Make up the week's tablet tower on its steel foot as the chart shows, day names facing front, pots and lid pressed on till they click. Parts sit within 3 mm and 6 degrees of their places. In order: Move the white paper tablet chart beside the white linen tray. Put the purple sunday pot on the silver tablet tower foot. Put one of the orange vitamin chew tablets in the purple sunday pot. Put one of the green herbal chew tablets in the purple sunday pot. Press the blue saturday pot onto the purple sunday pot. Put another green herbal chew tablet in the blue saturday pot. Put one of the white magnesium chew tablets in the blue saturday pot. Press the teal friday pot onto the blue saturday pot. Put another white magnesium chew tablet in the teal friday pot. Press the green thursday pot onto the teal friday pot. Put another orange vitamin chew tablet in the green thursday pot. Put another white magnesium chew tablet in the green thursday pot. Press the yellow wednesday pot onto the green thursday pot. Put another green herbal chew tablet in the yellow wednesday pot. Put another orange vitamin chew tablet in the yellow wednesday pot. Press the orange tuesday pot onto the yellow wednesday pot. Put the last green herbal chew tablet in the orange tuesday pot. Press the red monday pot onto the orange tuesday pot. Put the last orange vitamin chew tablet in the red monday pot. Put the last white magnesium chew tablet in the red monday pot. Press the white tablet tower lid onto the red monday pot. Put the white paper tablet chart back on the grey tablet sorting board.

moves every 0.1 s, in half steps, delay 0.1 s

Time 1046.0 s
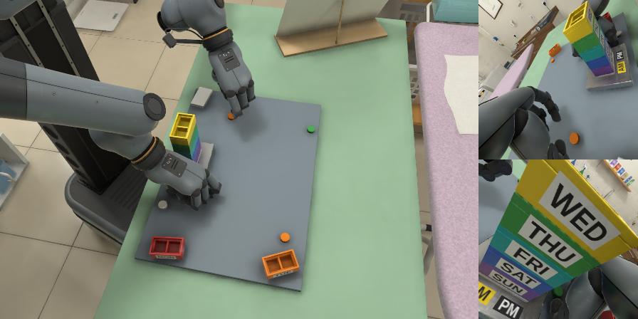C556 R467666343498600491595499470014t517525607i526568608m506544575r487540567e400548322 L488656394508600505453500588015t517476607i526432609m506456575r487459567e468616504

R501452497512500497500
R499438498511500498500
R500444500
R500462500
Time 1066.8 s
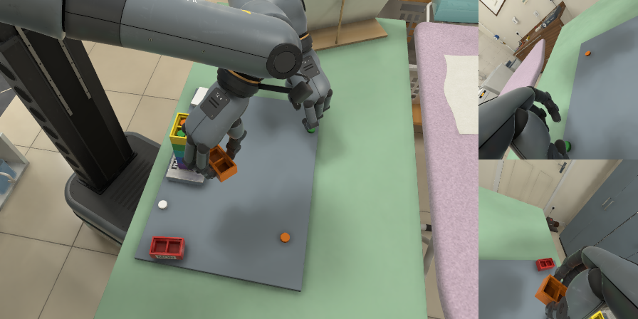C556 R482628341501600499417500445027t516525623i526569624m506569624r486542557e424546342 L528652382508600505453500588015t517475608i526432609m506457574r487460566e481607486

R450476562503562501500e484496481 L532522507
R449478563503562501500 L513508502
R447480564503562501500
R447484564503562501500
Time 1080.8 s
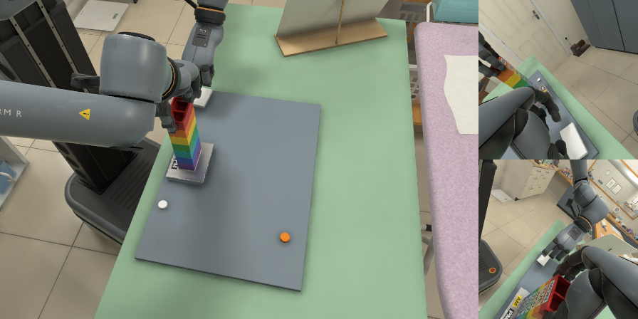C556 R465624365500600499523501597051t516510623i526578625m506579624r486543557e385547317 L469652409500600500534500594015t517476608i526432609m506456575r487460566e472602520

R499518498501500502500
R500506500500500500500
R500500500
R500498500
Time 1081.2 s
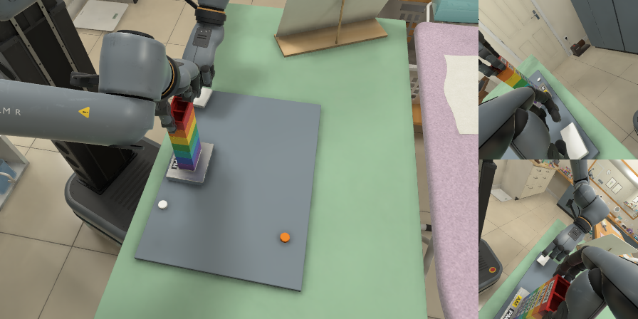C556 R465624365500600499523501597051t516510623i526578625m506579624r486543557e384547317 L469652409500600500534500594015t517476608i526432609m506456575r487460566e472602520

R498496501
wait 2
R500500500t503532494i499485497m500485496
R498500501t501511499i500495499m500495499
Rt500499500i500501500m500501500
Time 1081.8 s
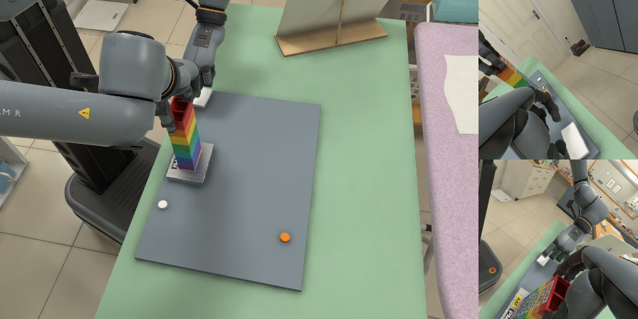C556 R464624364500600499523501597052t516510623i526578625m506579624r486543557e384547317 L469652409500600500534500594015t517476608i526432609m506456575r487460566e472602520

Rt500499500i500501500m500501500
Rt500499500i500502500m500502500
Rt500499500i500502500m500502500
R500494500499500498500t501496500i501505500m500505500r500499501
R500484500t501492500i501510500m500510500r500499505
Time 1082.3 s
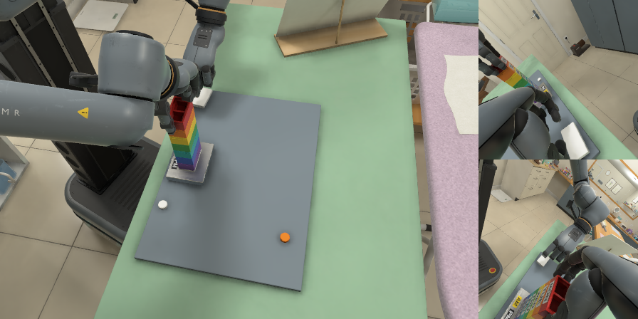C556 R464623365500600499523501597058t515507623i527581625m506582624r486543557e384547317 L469652409500600500534500594015t517476608i526432609m506456575r487460566e472602520

R502472499498502497500t501494500i501509500m500509500r500497507
R504464495500506496500t501498500r500498507
R516458484500522496500i500502500r500499505
R528458472501540497500
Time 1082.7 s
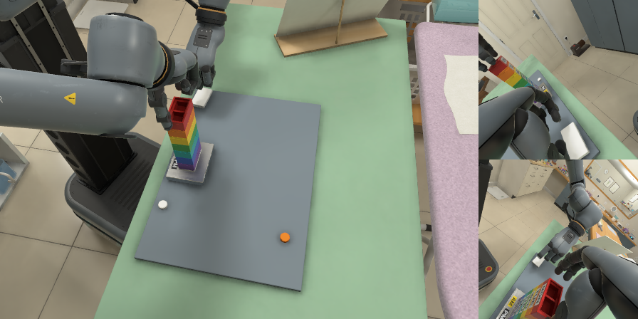C556 R465617364503600498527501596074t517501623i528591625m506591624r487540564e381545317 L469652409500600500534500594015t517476608i526432609m506456575r487460566e472602520

R539474461501550497500t500501500
R545496455500554496500e495482503
R549512453498556497500
R548520455498556497500
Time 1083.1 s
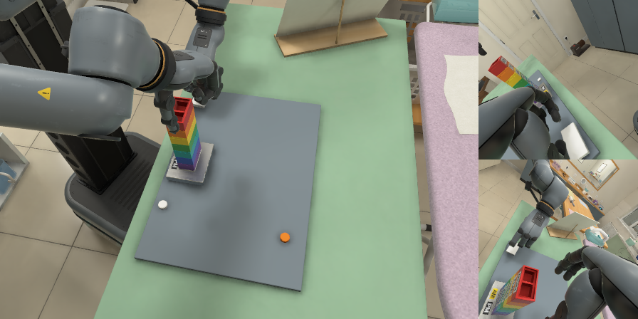C556 R474613355504600496561500579073t517502623i528591625m506592624r487540566e378541317 L469652409500600500534500594015t517476608i526432609m506456575r487460566e472601520

R547528458498556497500 L500500500
R546532459498556497500
R544536460498556497500
R543538463496556498500
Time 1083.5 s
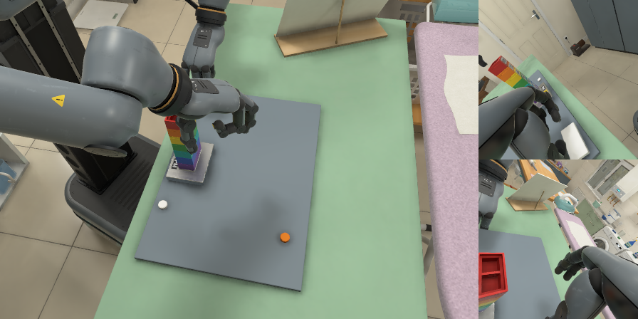C556 R484619345503600493588500547073t517502623i528591625m506592624r487540566e383538318 L469652409500600500534500594015t517476608i526432609m506456575r487460566e472601520

R542538466496554498500
R542538468499552498500e581446555
R544542460499542498500e585464557
R549550450497532499500e577500545
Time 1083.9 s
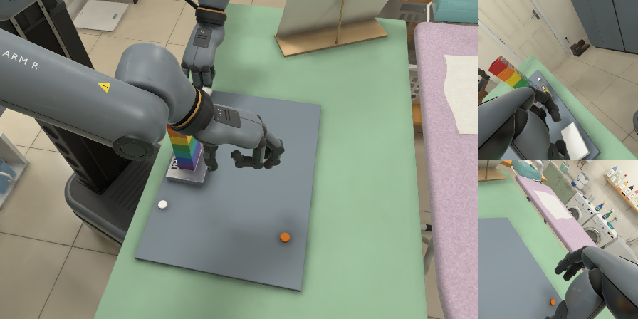C556 R493628338501600491600500509073t517502623i528591625m506592624r487540566e396529326 L469652409500600500534500594015t517476608i526432609m506456575r487460566e472601520

R554560443497520499500
R556566441
R556568442
R552570446
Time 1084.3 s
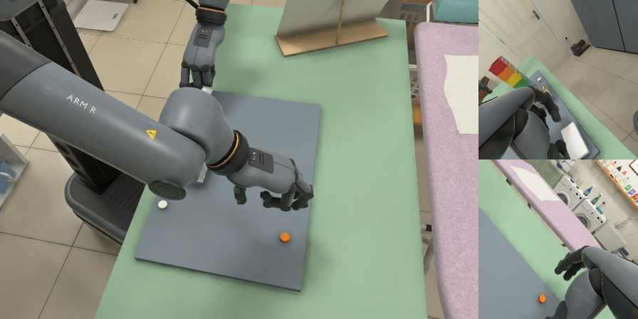C556 R505640326499600490600500497073t517502623i528591625m506592624r487540566e409538330 L469652409500600500534500594015t517476608i526432609m506456575r487460566e472602520

R540558458
R528540472
R515522486
hold
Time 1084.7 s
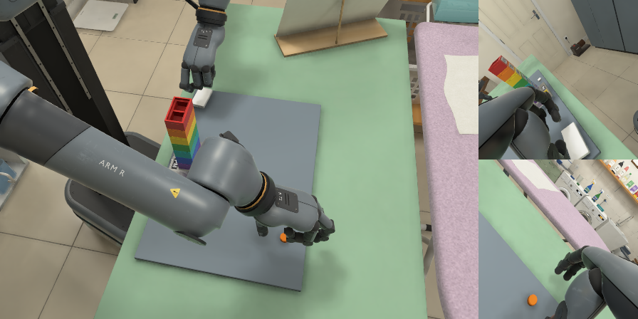C556 R514651318500600491600500498073t517502623i528591625m506592624r487540566e413558329 L469652409500600500534500594015t517476608i526432609m506456575r487460566e472602520

hold
hold
hold
R500500500t500499500i500502500m500497500
Rt500495500i501506500m500483494
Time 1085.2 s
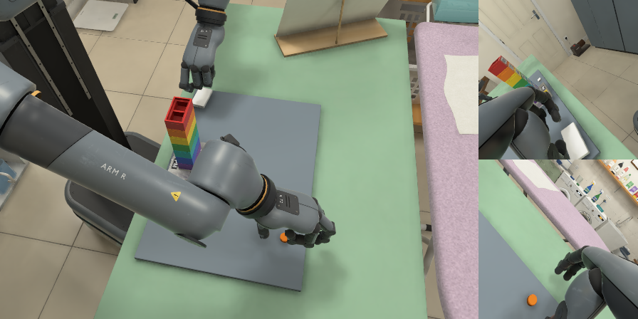C556 R514652318500600490600500498073t517502623i528591625m506592624r487540566e413560330 L469652409500600500534500594015t517476608i526432609m506456575r487460566e472602520

Rt500490500i501510500m500460476
Rt500488499i501511499m500459459
Rt501491498i501507499m500476462
Rm500491477
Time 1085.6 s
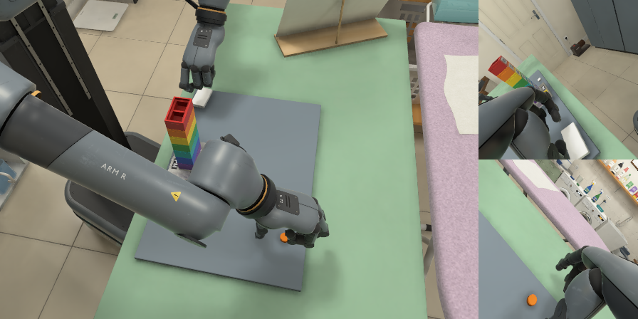C556 R514652318500600490600500498069t517492623i529602624m506552600r487540566e413560330 L469652409500600500534500594015t517476608i526432609m506456575r487460566e472602520

Ri500501500m500498491
Rt500499500m500499496
hold
Rt500511502i500497501
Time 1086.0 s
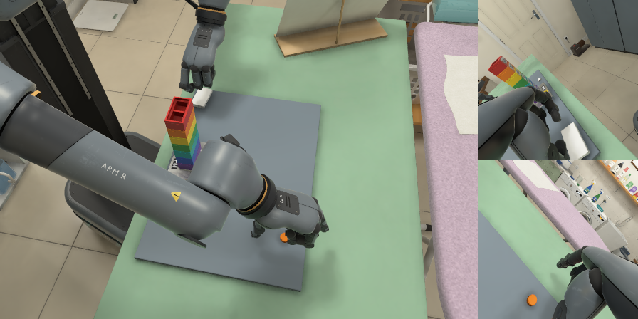C556 R514652318500600490600500498071t517487622i529605624m506544576r487540566e413560330 L469652409500600500534500594015t517476608i526432609m506456575r487460566e472602520

R498502501i499492501
R498504504t499511501i499489501
R498504504t499509498i499488500
R498502504t500510492i499489493
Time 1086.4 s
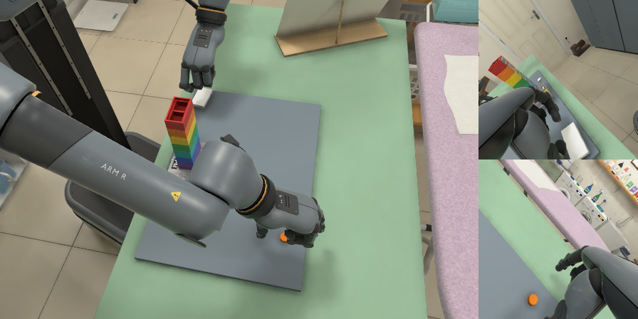C556 R513652318500600490600500498056t517498624i528597625m506544575r487540566e413560330 L469652409500600500534500594015t517476608i526432609m506456575r487460566e472602520

R497504506t500512486i499488489
R496504505t500511486i499489485
R496504505t500510491i499490490
R498504504t500511496i499490495
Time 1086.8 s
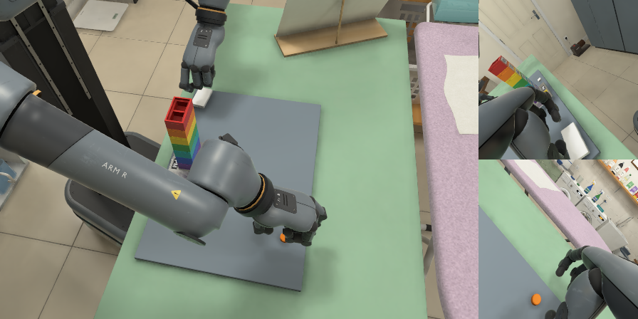C556 R513653319500600490600500498032t517513611i527580614m506544575r487540566e413560330 L469652409500600500534500594015t517476608i526432609m506456575r487460566e472602520

R498504504t500504499i500497498
R498508504t501509498i499491497m500500497r500500498
R499518503t500501500i500496500m500499500r500500501
R498532501r500500501
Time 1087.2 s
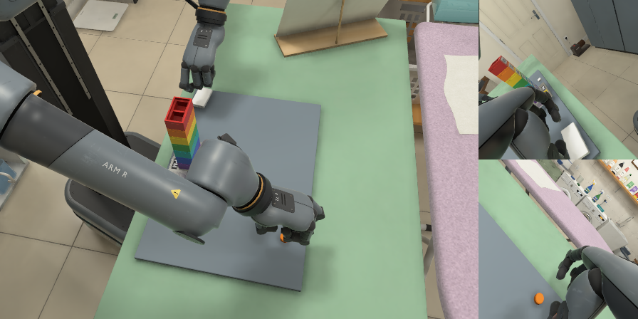C556 R512654319500600490600500498018t517523607i526571608m506544574r487540566e413560330 L469652409500600500534500594015t517476608i526432609m506456575r487460566e472602520

R499544498t500499501i500501502m500500501
R499548498500502500500t500506499i499492498m500500498r500500499
R500538500t500501500i500500501m500501500r500500501
R500524500m500500501r500500501
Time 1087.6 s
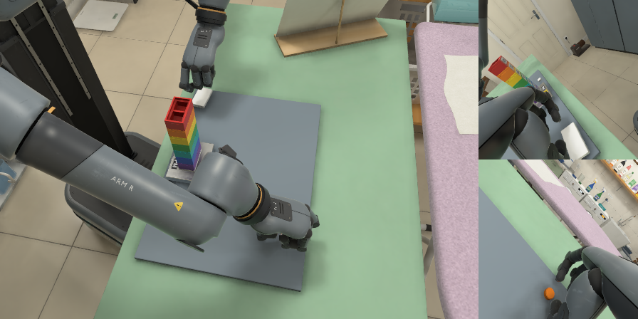C556 R512663320500600490600500498013t517525607i526566608m506544574r487540566e414567331 L469652409500600500534500594015t517476608i526432609m506456575r487460566e472602520

R501516502m500500501
R500512500i500502500
Rr500500499
hold
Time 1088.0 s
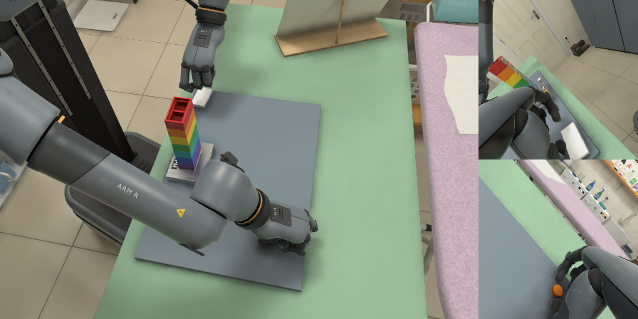C556 R512667320500600490600500497014t517525607i526568609m506544575r487540567e415571332 L469652409500600500534500594015t517476608i526432609m506456575r487460566e472602520

hold
Rt500503500i500497500
Rt500505500i500495500
hold
Ri500496500
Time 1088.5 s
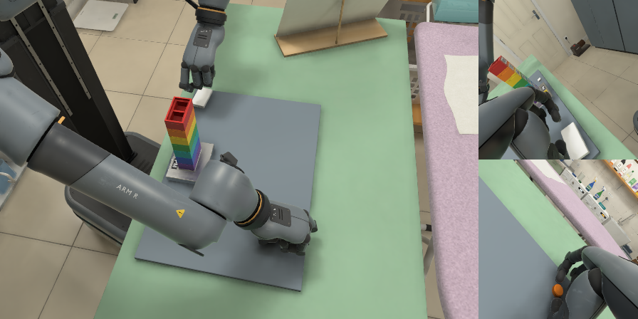C556 R512667320500600490600499497011t517527607i526565608m506544575r487540566e415571332 L469652409500600500534500594015t517476608i526432609m506456575r487460566e472602520

Ri500496501
R500502500t500501501i500496501
Rt500502500i500496500
Rt500499500i500499500
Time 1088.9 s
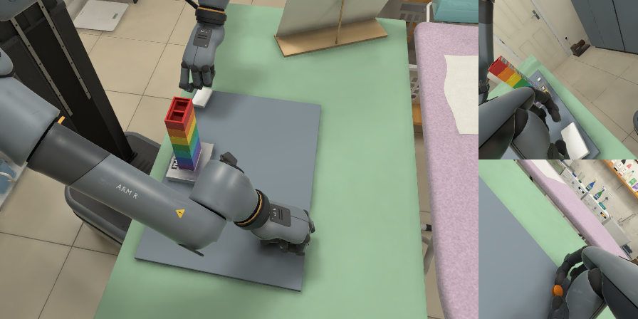C556 R512667320500600490600500497006t517530607i525560609m506544575r487540566e415571332 L469652409500600500534500594015t517476608i526432609m506456575r487460566e472602520

Rt501501499i500499499m500500497r500500498
Rr500500497
Rt501503499i500497499m500500497r500500497
R498494501501500502500m500500497r500500497
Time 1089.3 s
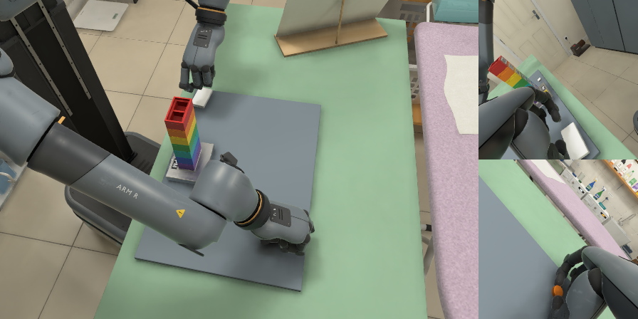C556 R512667320500600490600500497005t517530607i525560608m506544573r487540565e415571332 L469652409500600500534500594015t517476608i526432609m506456575r487460566e472602520

R497488502
R498478504503500501500t500503499m500500497r500501498
R492472510504498502500
R483454519504494502500
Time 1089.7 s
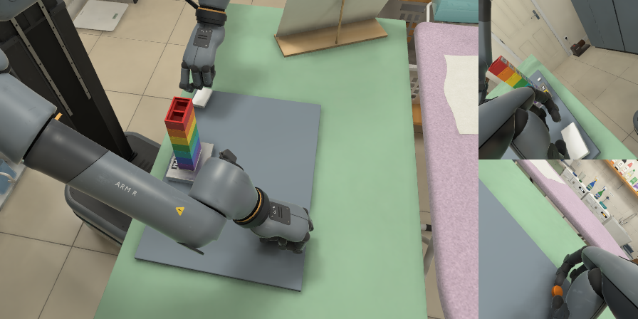C556 R512665320499600491600501497005t517530607i525559609m506544569r487541562e414568331 L469652409500600500534500594015t517476608i526432609m506456575r487460566e472602520

R472438528503490501500i500497499m500500499r500501498
R464426537503484501500
R456420544504478502500
R452420549504476502500
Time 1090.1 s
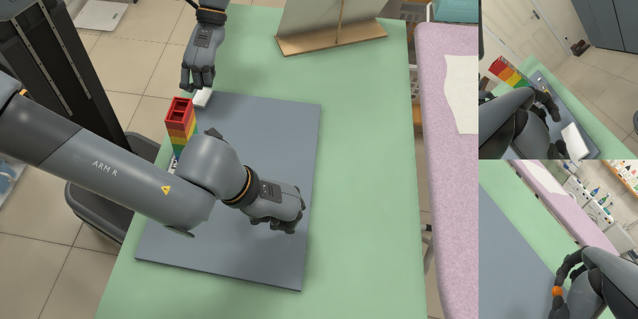C556 R506652326499600493600501505005t517530607i525559609m506544568r487542559e409555327 L469652409500600500534500594015t517476608i526432609m506456575r487460566e472602520

R451422550504476502500
R451422550505476504500
R450424553503476505500
R446428555502476503500
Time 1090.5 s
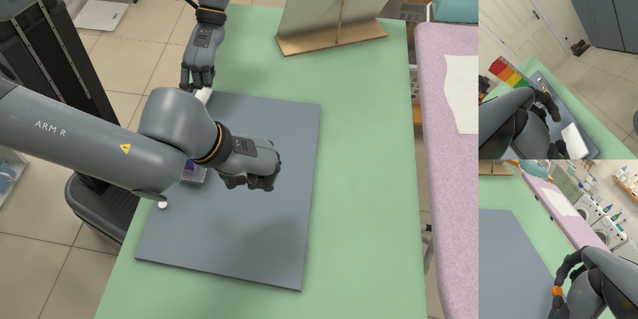C556 R496635336499600495598502522005t517530607i525559609m506544568r487542559e398541323 L469652409500600500534500594015t517476608i526432609m506456575r487460566e472602520

R443430557502474503500
R442432560501474502500
R440438561501476502500
R438448564501476502500
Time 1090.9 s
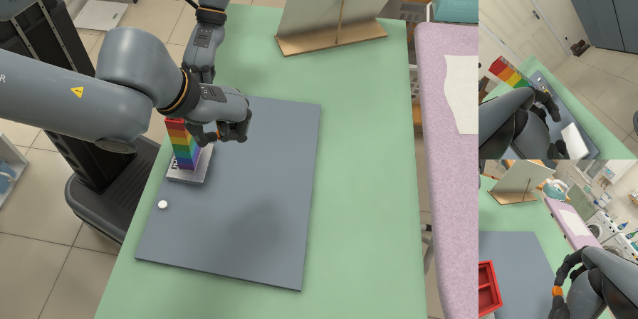C556 R484620348499600495592503540005t517530607i525559609m506544568r487542559e387532322 L469652409500600500534500594015t517476608i526432609m506456575r487460566e472602520

R440464563501478502500
R448494554501482502500
R461522539501486502500
R479536519501492502500
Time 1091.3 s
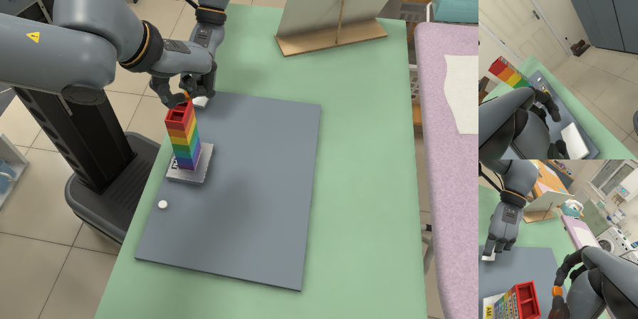C556 R471613361499600495585503553005t517530607i525559609m506544568r487542559e377528321 L469652409500600500534500594015t517476608i526432609m506456575r487460566e472602520

R492534507501496502500
R499520503
hold
hold
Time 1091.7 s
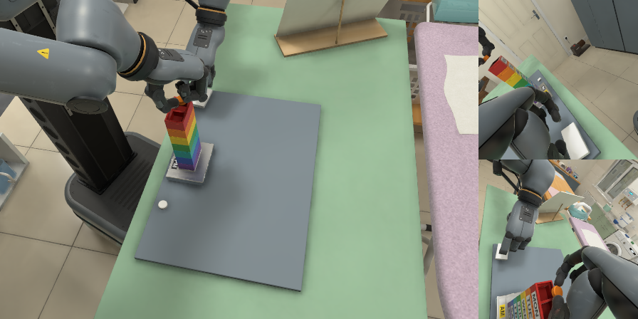C556 R468619364498600495582504557005t517530607i525559609m506544568r487542559e378530321 L469652409500600500534500594015t517476608i526432609m506456575r487460566e472602520

hold
R496504505
R492508510
R492510510
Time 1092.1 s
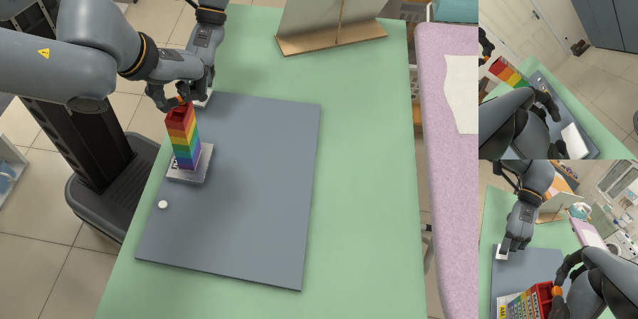C556 R468620364499600495582504557005t517530607i525559609m506544568r487542559e379530321 L469652409500600500534500594015t517476608i526432609m506456575r487460566e472602520

R493510509
R496510505
R500508500
R502506499
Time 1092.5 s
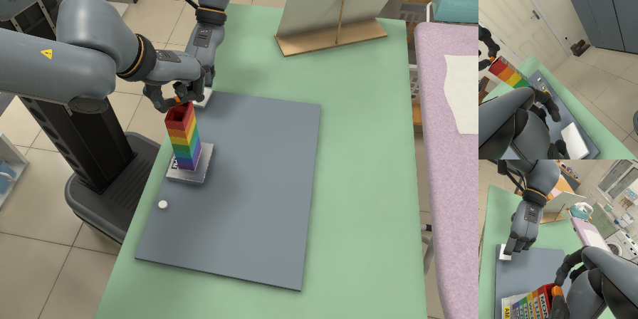C556 R466622366499600495582504557005t517530607i525559609m506544568r487542559e379530321 L469652409500600500534500594015t517476608i526432609m506456575r487460566e472602520

R500502500
hold
hold
Rt501502500
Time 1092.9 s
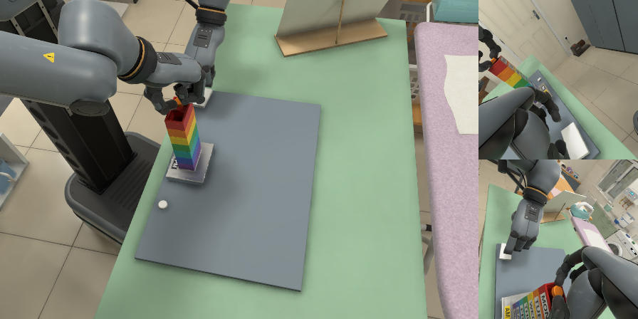C556 R466623366499600495582504557005t517530607i525559609m506544568r487542559e379530321 L469652409500600500534500594015t517476608i526432609m506456575r487460566e472602520

Rt500501500i500499500
Rt500499500i500501500
Ri500502500
Rt500498500i500502500
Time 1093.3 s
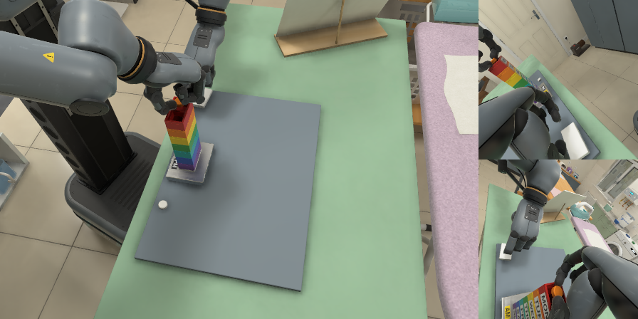C556 R466623366499600495582504557006t517529607i525560609m506544568r487542559e379530321 L469652409500600500534500594015t517476608i526432609m506456575r487460566e472602520

Rt500497500i500503500
Rt500494500i501507500m500500501r500500501
Rt500497500m500500504r500499504
Rm500500505r500499505
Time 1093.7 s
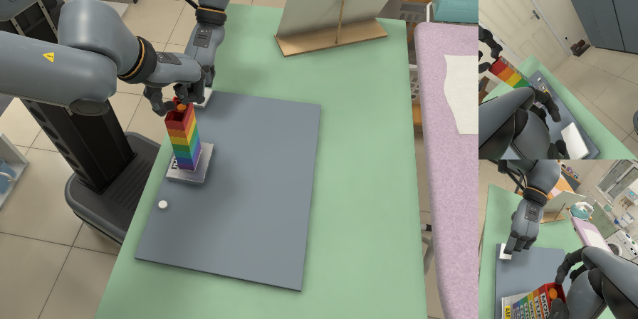C556 R466622366499600495582504557013t517524607i526565609m506544568r487542560e379530321 L469652409500600500534500594015t517476608i526432609m506456575r487460566e472602520

Rm500500505r500499505
R500498500
R500492500499500498500m500500502r500499502
R503484498
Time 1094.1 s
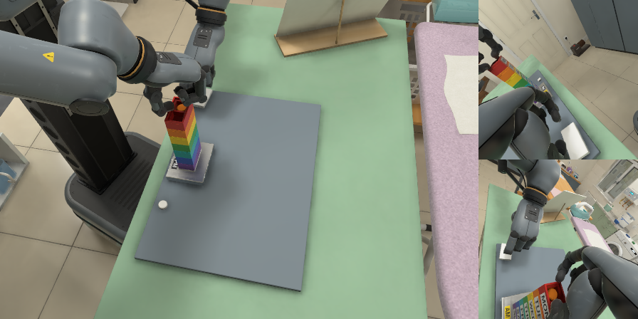C556 R467622366499600495582504557015t517524607i526568609m506544574r487541565e379530321 L469652409500600500534500594015t517476608i526432609m506456575r487460566e472602520

R509476492498500497500r500500501
R518474483498498497500
R537482464498496497500
R554496445498496497500
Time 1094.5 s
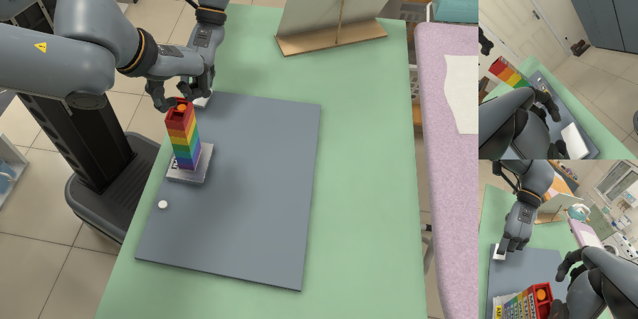C556 R470617363501600494582503558015t517524607i526568609m506544574r487540566e378529321 L469652409500600500534500594015t517476608i526432609m506456575r487460566e472602520

R557520432498494497500
R548544428498494497500
R526564429500494496500
R503576438497494495500
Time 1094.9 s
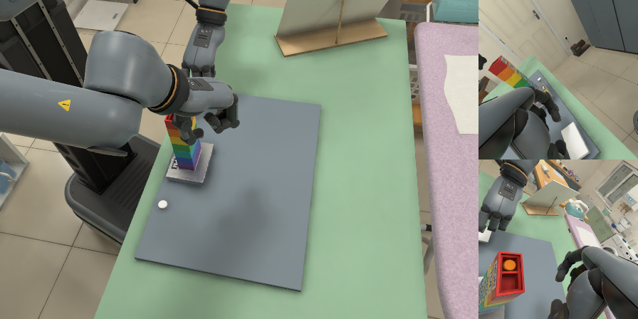C556 R481623349504600493579501561015t517524607i526568609m506544574r487540567e383538319 L469652409500600500534500594015t517476608i526432609m506456575r487460566e472602520

R475582450497494495500
R454582462498494497500
R438578474499494498500
R431572485500492500500
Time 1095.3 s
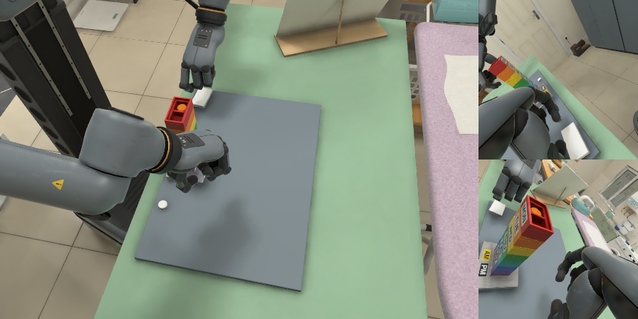C556 R475641339506600493576500565015t517524607i526568609m506544574r487540567e380551315 L469652409500600500534500594015t517476608i526432609m506456575r487460566e472602520

R423566492500492500500
R423556499500494500500
R437540503
R458524504498498501500
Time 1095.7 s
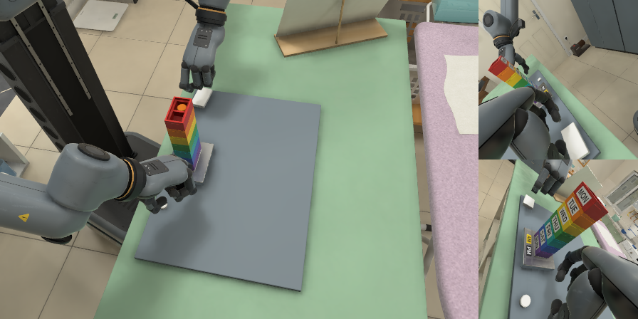C556 R459654338507600494573499569015t517524607i526568609m506544574r487540567e369557314 L469652409500600500534500594015t517476608i526432609m506456575r487460566e472602520

R480512502
R494504501
hold
hold
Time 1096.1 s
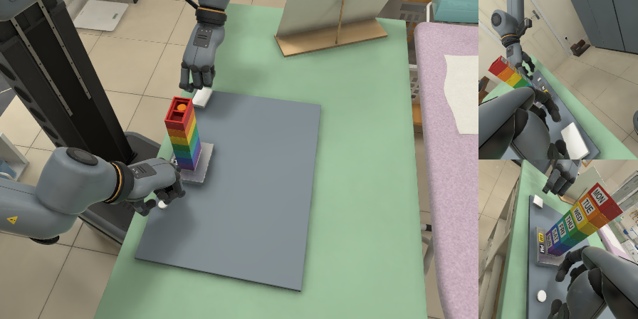C556 R455656338507600493572500569015t517524607i526568609m506544574r487540567e365558314 L469652409500600500534500594015t517476608i526432609m506456575r487460566e472602520

R497520502
R496540505
R496544505
R498538501
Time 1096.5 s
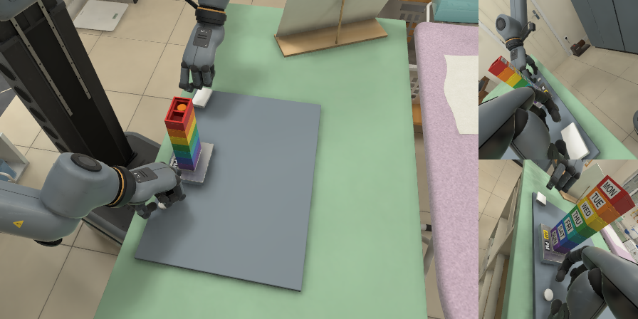C556 R454662339507600493572500569015t517524607i526568609m506544574r487540567e366561314 L469652409500600500534500594015t517476608i526432609m506456575r487460566e472602520

R498528501
R500518500
R500510500
hold
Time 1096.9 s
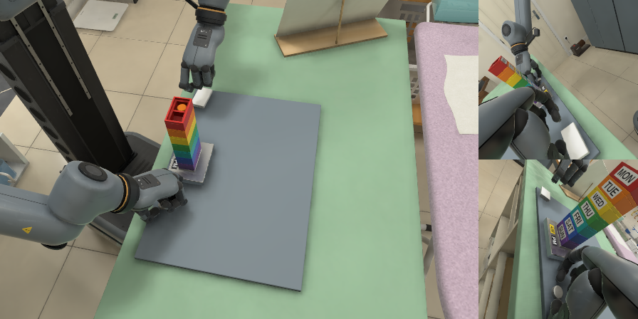C556 R454666339507600493572500569014t517524607i526567608m506544574r487540567e367565314 L469652409500600500534500594015t517476608i526432609m506456575r487460566e472602520

Ri500502501
Rt501500501i500502502
Rt501502501i500499502
R497506499t501504501i500497502
R499504498t500505500i499496501
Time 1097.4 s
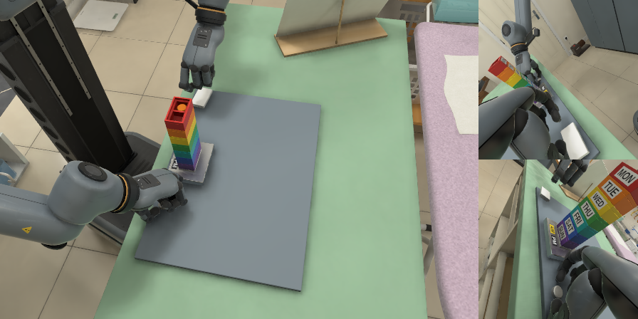C556 R454666339507600493572500569013t517526607i526566608m506544574r487540567e367565314 L469652409500600500534500594015t517476608i526432609m506456575r487460566e472602520

Ri500496501
Ri500495500
Rt500502500
Rt500502500
